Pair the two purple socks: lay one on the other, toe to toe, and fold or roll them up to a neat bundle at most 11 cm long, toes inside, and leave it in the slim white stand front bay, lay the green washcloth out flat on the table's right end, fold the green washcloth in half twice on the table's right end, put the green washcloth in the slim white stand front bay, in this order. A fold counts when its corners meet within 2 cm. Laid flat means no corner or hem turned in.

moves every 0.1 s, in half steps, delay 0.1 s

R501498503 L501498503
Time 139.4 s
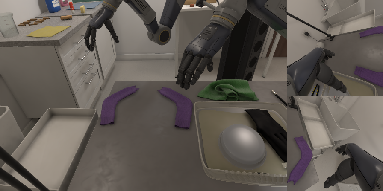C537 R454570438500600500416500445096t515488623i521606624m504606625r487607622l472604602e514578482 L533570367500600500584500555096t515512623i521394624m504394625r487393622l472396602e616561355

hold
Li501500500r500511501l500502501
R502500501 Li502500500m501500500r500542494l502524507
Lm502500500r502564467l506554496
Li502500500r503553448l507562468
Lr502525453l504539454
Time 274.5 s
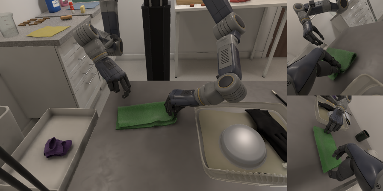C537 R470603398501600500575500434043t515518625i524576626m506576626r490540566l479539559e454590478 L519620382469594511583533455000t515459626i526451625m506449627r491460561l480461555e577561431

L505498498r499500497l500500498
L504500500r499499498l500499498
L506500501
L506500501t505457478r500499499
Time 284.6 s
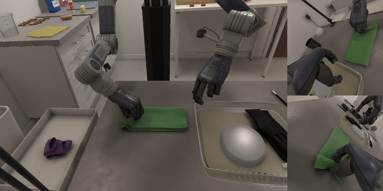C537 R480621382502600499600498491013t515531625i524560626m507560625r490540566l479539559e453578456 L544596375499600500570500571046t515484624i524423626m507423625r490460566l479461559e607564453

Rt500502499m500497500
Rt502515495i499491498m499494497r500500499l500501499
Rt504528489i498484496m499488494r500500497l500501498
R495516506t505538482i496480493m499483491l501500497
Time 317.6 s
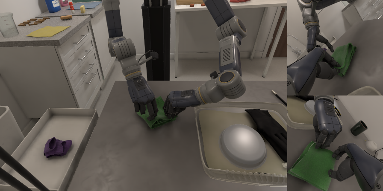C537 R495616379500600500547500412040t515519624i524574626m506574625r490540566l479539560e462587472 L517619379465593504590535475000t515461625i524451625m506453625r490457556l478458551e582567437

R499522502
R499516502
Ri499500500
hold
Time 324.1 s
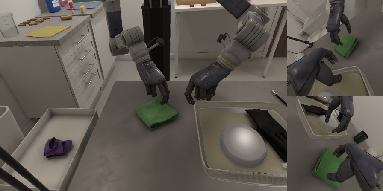C537 R506608392503600495552495415066t515507625i524588626m506587626r490540566l478539560e461590481 L542600376500600500599500515041t515482624i524425625m506425625r490460566l479461559e604559444

R495492475505506503500
R496492478505504503500
R495494484504504502500
R496496491
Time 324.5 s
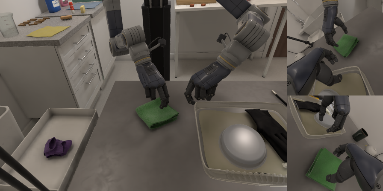C537 R505607387500600499549499413070t515504625i524589626m506589626r490540566l478539560e463588475 L542600376500600500599500515041t515482624i524425625m506425625r490460566l479461559e604559444

hold
R497500501500500500500
hold
R499498502
R501500503
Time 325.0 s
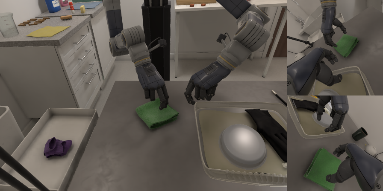C537 R504606386500600500548500412070t515504625i524589626m506589626r490540566l478539560e463587473 L541600376500600500599500515041t515482624i524425625m506425625r490460566l479461559e604559444

R503508504500498500500
R506520505
R508532506500496500500
R506540505
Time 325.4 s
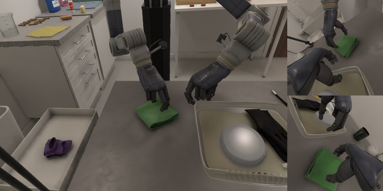C537 R506610387500600500549500413070t515504625i524589626m506589626r490540566l478539560e463588474 L542600376500600500599500515041t515482624i524425625m506425625r490460566l479461559e604559444

R504538502
R501536503
R498534504
R499530502m500499500
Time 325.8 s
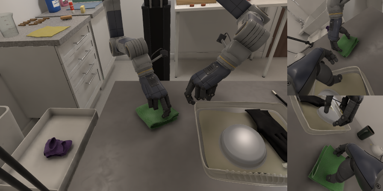C537 R506618387500600500550500414070t515504625i524589626m506589626r490540566l478539560e462589476 L542600376500600500599500515041t515482624i524425625m506425625r490460566l479461559e604559444

R499524502t501509500i499496500m500494499r500500498l501501499
R498524504t501520499i499492500m500491499r500500497l501500497
Rt502534496i499486499m499485498
R495520504t503539493i499481498m499481497r500500497l501500497
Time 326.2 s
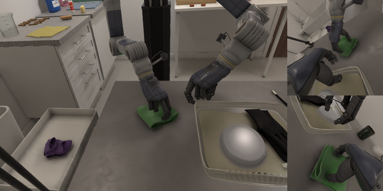C537 R507620386501600499550498414060t514510625i524585626m506585624r490540564l479539558e462589477 L542600377500600500599500515041t515482624i524425625m506425625r490460566l479461559e604558444

R495510506t503534491i499479497m499480496r500500497l501501497
R495494509t503525491i499480496m500480496
R496468507t502520492i499482496m500482496r500500497l500500498 L499498502
R497444505t502519492i499484496m500484496l500500498
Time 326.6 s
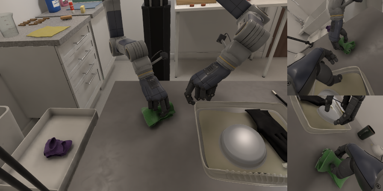C537 R507619387500600500550500414017t517537620i523569624m506568623r490540561l479540555e462589477 L541600376500600500599500515041t515482624i524425625m506425625r490460566l479461559e604559444

R499446502t502522491i498484496m500484495r500501497l500500498
R499462502t502523490i498483496m499484495l500501498
R499480502t502524489i498482495m499483494r500501498
Rt502526489i498482495m499483494r500501498l500501499
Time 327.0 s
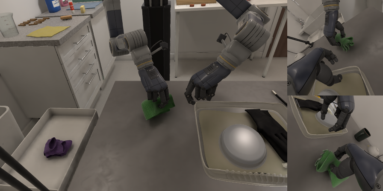C537 R507609387500600500550500414015t517536622i523566625m506565624r490541558l479540552e463588474 L542600376500600500599500515041t515482624i524425625m506425625r490460566l479461559e604559444

Rt502527488i498482494m500482493l500501499
Ri498482494r500501499
Rt503529487i498481493m499482492r499501499
Rr499502499
Rm499482492
hold
R496498503
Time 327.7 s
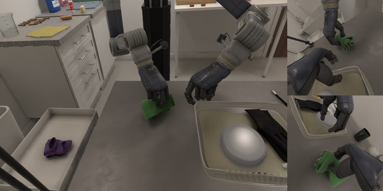C537 R507609387500600500550500414014t517535622i524564625m507563625r490543556l478542551e463587474 L542600376500600500599500515041t515482624i524425625m506425625r490460566l479461559e604559444

R483494502t502530486i497481493m498481491
R465488502
R436480501
R411472501
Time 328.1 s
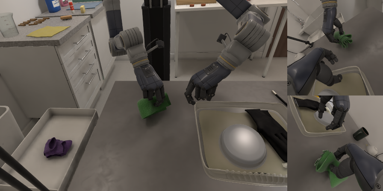C537 R501607387500600500550500414014t517535622i523564625m507563625r490543556l478542551e462588474 L542600376500600500599500515041t515482624i524425625m506425625r490460566l479461559e604559444

R398472501498504499500
R393478503500510500500
R391486502500520500500
R390494499500528500500i498481493
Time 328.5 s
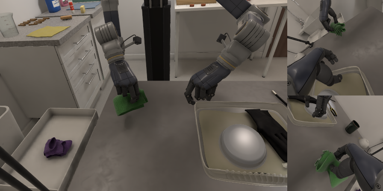C537 R478602387500600500545500411014t517535622i523564625m507563625r490543556l478542551e458588475 L541600376500600500599500515041t515482624i524425625m506425625r490460566l479461559e604559444

R390498499500532500500
R389498501500534500500i498481493
R387500500500534500500
R387500500500534500500t504531486
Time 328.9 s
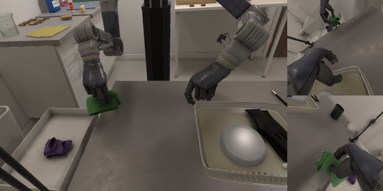C537 R454602386501600500522500402013t515535623i523563625m507563625r490543556l478542551e455589477 L541600376500600500599500515041t515482624i524425625m506425625r490460566l479461559e604559444

R390500499499534502500
R392502500499534502500
R398516501500528500500i498482493
R409534502500520500500m498480491
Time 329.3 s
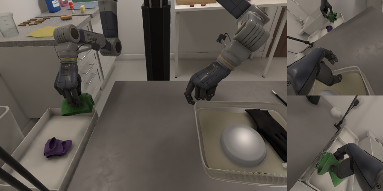C537 R429603386501600500497500400013t513534623i523562625m507563626r490543556l478542551e452588476 L541600376500600500599500515041t515482624i524425625m506425625r490460566l479461559e604559444

R427556505499512502500
R444572507t506532485i496482493
R465576507
R482572504
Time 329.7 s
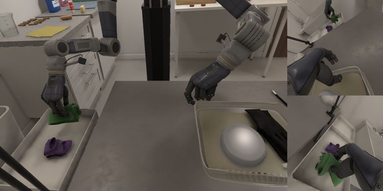C537 R415616387501600500489500401013t512534623i524561625m507563626r490543556l478542551e449589477 L541600376500600500599500515041t515482624i524425625m506425625r490460566l479461559e604559444

R494566503
R499560502
R502544501
R501528503t507532486
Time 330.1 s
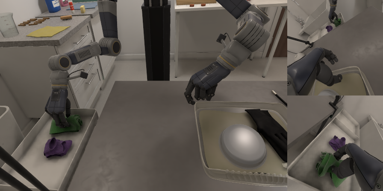C537 R413631387500600500490500401013t512534623i523561625m507563626r490543556l478542551e450590480 L541600376500600500599500515041t515482624i524425625m506425625r490460566l479461559e604559444

R501514503t505520493i499491497m499489495r500499502l500500501
Rt503496500i500508500m499507499r500499503l500499503
Rt503479501i501520500m499519499r500498508l501497506
R501506503t503476501i500521500m499520499r500499505l501498507
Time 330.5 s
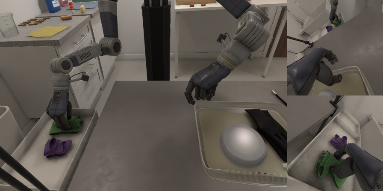C537 R413632387500600499489499401020t513531623i523566625m507566625r490542558l478541553e450590481 L542600376500600500599500515041t515482624i524425625m506425625r490460566l479461559e604559444

Rt503476501i500519500m500519500
Rt502483500i500512500m500513500r500500502
Rt501489499i500507499r500500502
Rt500494499
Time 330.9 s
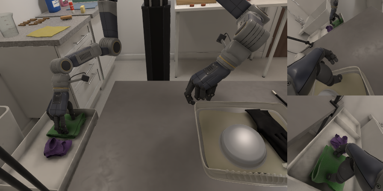C537 R413633387500600499489499401067t516506624i524588625m506587625r490541563l479539559e450590481 L541600376500600500599500515041t515482624i524425625m506425625r490460566l479461559e604559444

Rt500511500i500497500m500498500r500499502
Rt500527499i500489501m500490500r500500499l500500498
Rt501539494i499482500m500483498r500500497
Rt502537491i499481499m500482497l501500497
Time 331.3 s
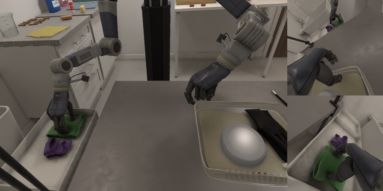C537 R413633387500600499489499401050t516519624i524583625m506583624r490541564l478539558e450590481 L541600376500600500599500515041t515482624i524425625m506425625r490460566l479461559e604559444

Rt501522494i499485498m500486498r500500497l501501497
Rt500505500i500492499m500492500r500500497
Rt499499501i500494499m500495500l501501498
Rt499498502i500496500r500501497l500500498
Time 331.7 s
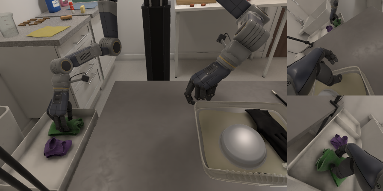C537 R413633387500600499489499401020t517537621i523572625m506572624r490541560l479540555e450590481 L541600376500600500599500515041t515482624i524425625m506425625r490460566l479461559e604559444

Rt499497501i500497500m500497500l500500498
Rt499497501i500498500m500498500r500501498l500500498
Rt499497501m500499501l500501499
Rt499497501i500499500r500500501l500500501
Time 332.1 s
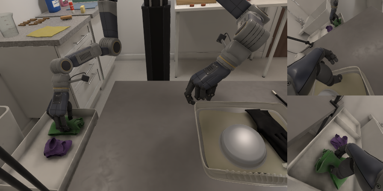C537 R413633387500600499489499401025t516531623i523572625m506571624r490542558l478541552e450590481 L541600376500600500599500515041t515482624i524425625m506425625r490460566l479461559e604559444

hold
R501492503t499495501i500501500m500502500r500500502
R501478503i501500500m500501500r500498503l500500503
R503452504t500487501i501507500m500508500r500497504l500500503
R504426505t500479500i500516500m500516500r500499506l500499503
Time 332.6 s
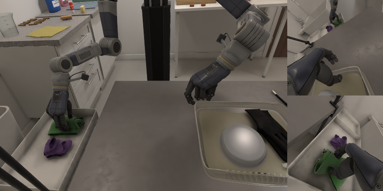C537 R413631387500600500489500401031t515526624i523573625m506572625r490541560l478540554e450590481 L541600376500600500599500515041t515482624i524425625m506425625r490460566l479461559e604559444

R510412512t500475499i500518500m500517500r500501504l500500502
R516408522t500485500m500512500r500501503e506496485
R518410525t500494500i500505500l501500502
R519414524
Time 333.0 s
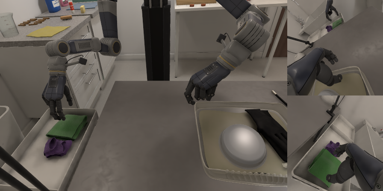C537 R415613389500600499489499401072t515503624i524590625m506589625r490540565l478540558e451590479 L541600376500600500599500515041t515482624i524425625m506425625r490460566l479461559e604559444

R515432519t500501500
R510454514l500499501
R506476510
R503490504
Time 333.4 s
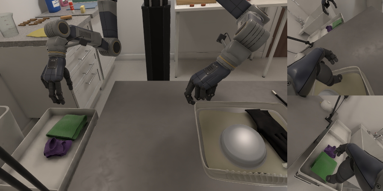C537 R419598394500600499489499401073t515503624i524591626m506591625r490540566l479540559e450589476 L541600376500600500599500515041t515482624i524425625m506425625r490460566l479461559e604559444

hold
hold
R499500502
hold
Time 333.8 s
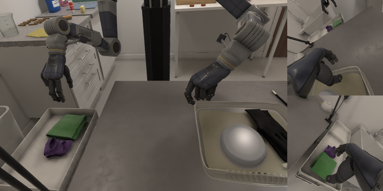C537 R419597394500600500490500401073t515503624i524591626m506591625r490540566l478539560e450588476 L541600376500600500599500515041t515482624i524425625m506425625r490460566l479461559e604559444

hold
hold
hold
hold
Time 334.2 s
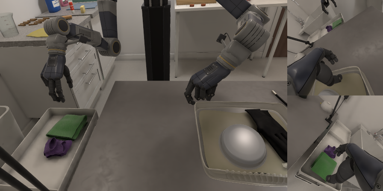C537 R419597394500600500490500401073t515503624i524591626m506591625r490540566l478539560e450588476 L541600376500600500599500515041t515482624i524425625m506425625r490460566l479461559e604559444

hold
hold
hold
hold
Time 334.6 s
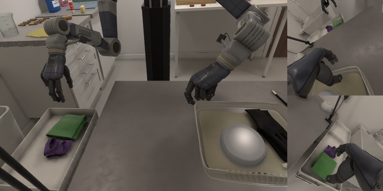C537 R419597394500600500489500401073t515503624i524591626m506591625r490540566l478539560e450588476 L541600376500600500599500515041t515482624i524425625m506425625r490460566l479461559e604559444

done
